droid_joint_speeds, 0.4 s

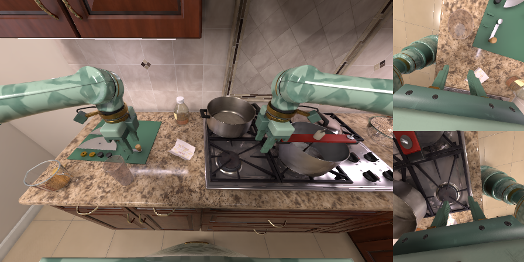R joints 103 52 -99 117 128 -104 6, 400 -225 246, 0 0 -100, -100 0 0, 44. L joints 97 52 -92 117 128 -109 10, 397 220 245, 0 0 -100, 100 -1 0, 44. Torso joints 464. Base. Head 0 45. Camera 111 -1 594, 71 0 -71, 0 -100 0

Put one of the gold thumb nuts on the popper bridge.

[0.00, 0.02, 0.00, 0.01, 0.00, 0.00, 0.00, 0.60, 0.01, 0.00, 0.00, 0.01, 0.00, 0.00, 0.02, 0.60, 0.000, 0.006, 0.272, -0.006, 0.00, 0.00]
